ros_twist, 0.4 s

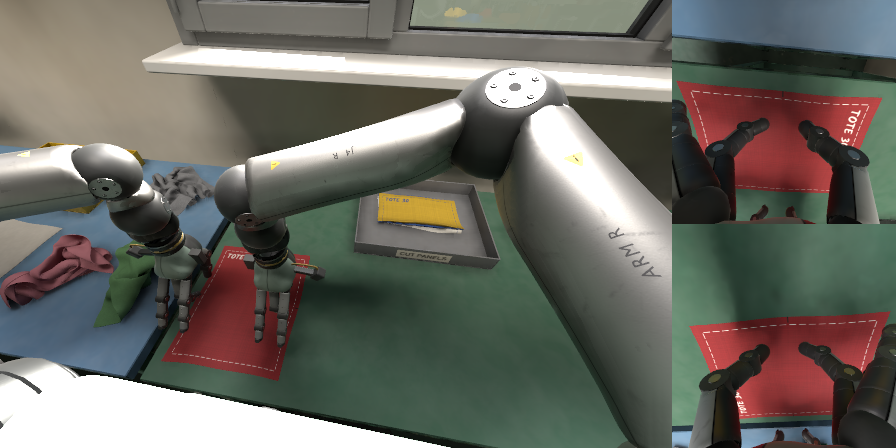R 359 168 859, 0 0 -100, -100 -2 0, 33, tips 0 -26 145, 23 103 129, 0 25 147, -23 101 131. L 352 367 858, 0 0 -100, 100 2 0, 33, tips 0 26 145, 23 -102 129, 0 -25 147, -23 -102 129. Base. Camera 131 17 1374, 66 11 -75, 16 -99 0

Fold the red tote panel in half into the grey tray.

right_twist: {linear: {x: -0.006, y: 0.006, z: -0.006}, angular: {x: 0.00, y: 0.00, z: 0.00}}
right_gripper: {position: 0.033}
right_thumb: {thumb_x: 0.000, thumb_y: 0.000, thumb_z: 0.000}
right_index: {index_x: 0.000, index_y: 0.000, index_z: 0.000}
right_middle: {middle_x: 0.000, middle_y: 0.000, middle_z: 0.000}
right_ring: {ring_x: 0.000, ring_y: 0.000, ring_z: 0.000}
left_twist: {linear: {x: -0.009, y: 0.007, z: -0.007}, angular: {x: 0.00, y: 0.00, z: 0.00}}
left_gripper: {position: 0.034}
left_thumb: {thumb_x: 0.000, thumb_y: 0.000, thumb_z: 0.000}
left_index: {index_x: 0.000, index_y: 0.000, index_z: 0.000}
left_middle: {middle_x: 0.000, middle_y: 0.000, middle_z: 0.000}
left_ring: {ring_x: 0.000, ring_y: 0.000, ring_z: 0.000}
cmd_vel: {linear: {x: 0.000, y: 0.000}, angular: {z: 0.000}}
